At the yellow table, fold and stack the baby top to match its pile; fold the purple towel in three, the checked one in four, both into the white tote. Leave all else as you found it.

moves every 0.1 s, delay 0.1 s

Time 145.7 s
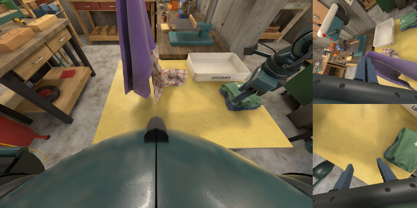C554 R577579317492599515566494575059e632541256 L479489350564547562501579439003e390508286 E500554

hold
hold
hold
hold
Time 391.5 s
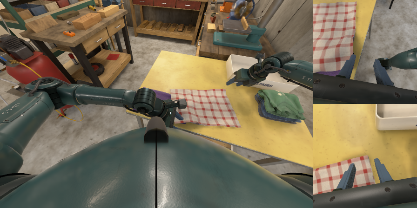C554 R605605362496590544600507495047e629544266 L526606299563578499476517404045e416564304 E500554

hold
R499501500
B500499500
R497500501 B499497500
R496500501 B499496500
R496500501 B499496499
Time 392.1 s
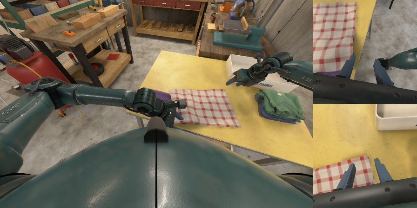C554 R604606362496590544600507495047e629544266 L526606299563578499476517404045e416564304 E500554

R495500502 B499496499
R493500502 B499494500
R492500502 B499493500
R492500502 B498492499
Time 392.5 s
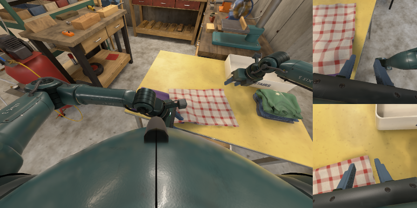C554 R602606362496590544600507495047e628544267 L526606299563578499477517404045e416564304 E500554

R491500503 B498492499
R490499503 B498491499
R489500503500499500500 B498490499
R488500503 B497489499
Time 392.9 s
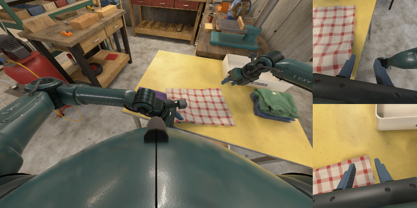C554 R598605363496590544600507495047e627545270 L526606299563578499477517404045e416564304 E500554

R488500503 B497489499
R487500504 B497488499
R486500504 B497487499
R486500504 B497487499
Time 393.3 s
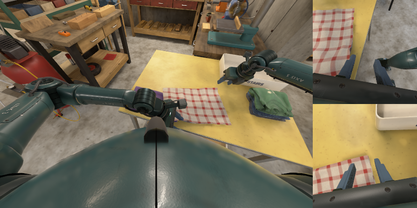C554 R593605365496590544600507496047e626546272 L526606299563578499477517404045e416564304 E500554

R486500504 B497486499
R484500504 B497486499
R484501504 B497485499
R483500505 B497485498
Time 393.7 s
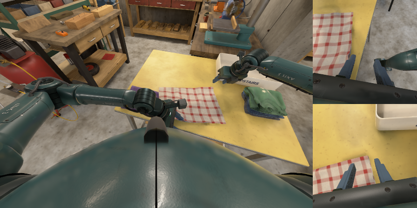C554 R586605366496590544600507495047e624547276 L526606299563578499476517404045e416564304 E500554

R483500504 B496485498
R483500504500499500500 B496484499
R482500504 B496483499
R483500505 B497484499
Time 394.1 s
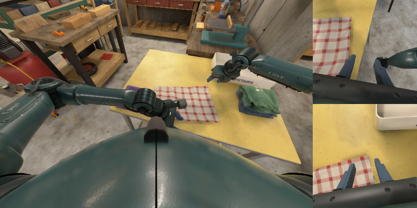C554 R579605368496590544600507496047e621548280 L526606299563578499476517404045e416564304 E500554

R482500505 B496484498
R481500505e492499511 B496483498
R482500505 B496483499
R483500505 B496483499
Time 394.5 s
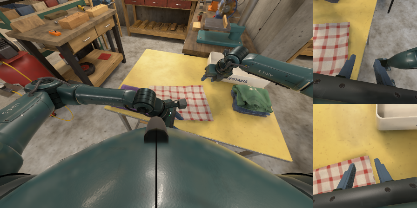C554 R571605370496590544600507496047e617548285 L526606299563578499476517404045e416564304 E500554

R482500505 B496483498
R482500504 B497483498
R483500504501499500500 B497484499
R482501505 B496484499
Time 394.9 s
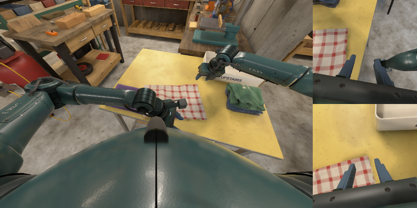C554 R562605372495590544600507496047e613549291 L526606299563578499476517404045e417564304 E500554

R482500504 B496484499
R483500504 B496484499
R483500505 B497485498
R484500504 B497485498
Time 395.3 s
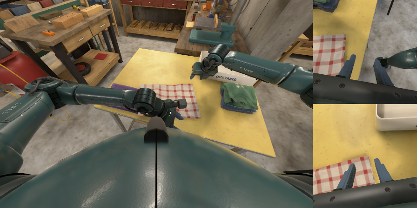C554 R555605374495590544600507497047e608550294 L526606299563578499476517404045e416564304 E500554

R484499504 B497485499
R485500504 B496486499
R485500503 B497487499
R485500503500499500500 B497487499
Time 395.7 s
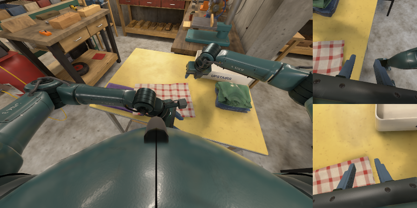C554 R548605376495590544600507497047e604550298 L526606299563578499476517404045e416564304 E500554

R487500504 B497487499
R488500503 B497488499
R488499503 B498489499
R488500503 B498490499
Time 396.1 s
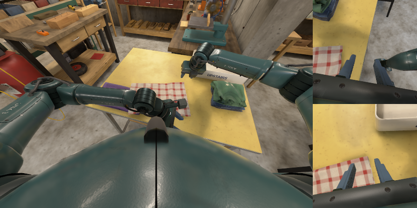C554 R541605377495590544600507498047e599551301 L526606299563578499476517404045e416564304 E500554

R489500503e492496506 B498490499
R490500502e493496505 B498491499
R491499502 B498492499
R492501501 B498492499
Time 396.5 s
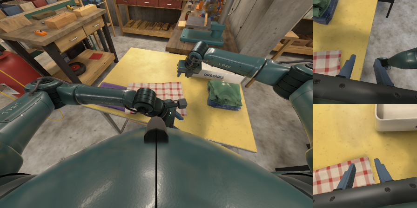C554 R537605378495590544600507498047e596550303 L526606299563578499476517404045e416564304 E500554

R493500502 B498493500
R495500502 B499494500
R494500501 B499495499
R495500501 B499496499
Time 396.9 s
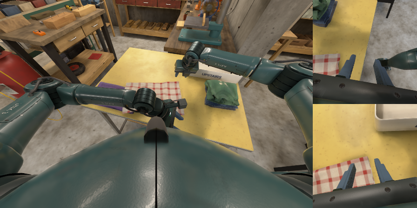C554 R534605379495590544600507498047e593550305 L526606299563578499477517404045e416564304 E500554

R498500501 B499497500
R498500500
hold
R499500500
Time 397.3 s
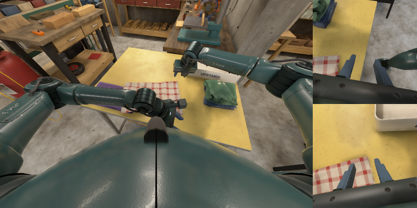C554 R533605379495590544600507498047e592550305 L526606299563578499476517404045e416564304 E500554

hold
hold
R500502500 L501500503501502502500
R500504499 L502501507503504503500
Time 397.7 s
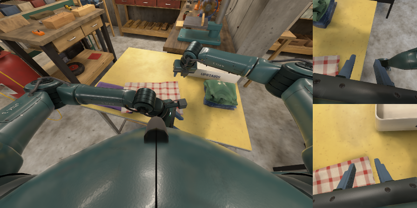C554 R533605379495590544600507498047e592550305 L526606299563578499476517404045e416564304 E500554

R500507499 L504501512505507506500
R500509498 L505502517507510508500
R500510498 L506502518508512509500
R500509499 L505502517508512509500
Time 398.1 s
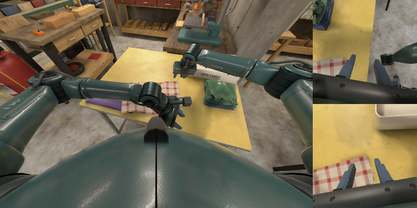C554 R533608379495590544600507498047e592552305 L528607304556583498465522409045e421559308 E500554

R500509499 L505502517508511509500
R500509498500499500497 L505502516508511509500
R500508498 L504502516508512509500
R500506499 L504502515508511509500
